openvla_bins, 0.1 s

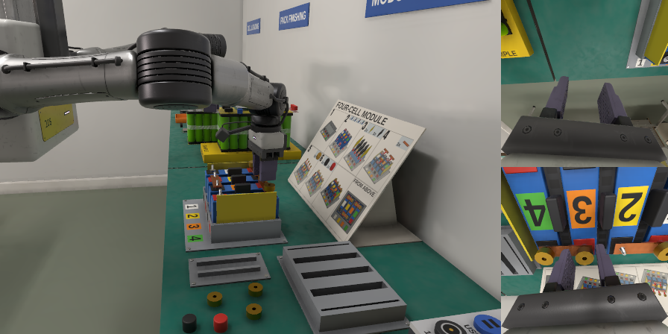R 33 13 850, -2 95 32, -33 -31 89, 33. L -119 -184 1095, -2 95 32, -6 32 -95, 46. Base. Camera 1164, 2 -95 -32

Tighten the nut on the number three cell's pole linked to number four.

128 128 128 128 105 120 42 128 128 128 128 128 128 125 128 128 128
